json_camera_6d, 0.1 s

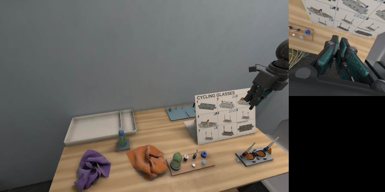R 491 19 559, -2 74 67, 98 -11 16, 6. Base. Camera 677, 0 -81 -59
{"arm": {"position": [0.491, 0.019, 0.559], "rotation": [-0.189, -0.660, 0.727, 0.982, -0.110, 0.156], "gripper": 0.006}, "base": [0.000, 0.000, 0.000]}

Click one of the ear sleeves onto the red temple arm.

{"arm": {"position": [0.492, 0.022, 0.556], "rotation": [-0.190, -0.657, 0.729, 0.982, -0.112, 0.155], "gripper": 0.000}, "base": [0.000, 0.000, 0.000]}
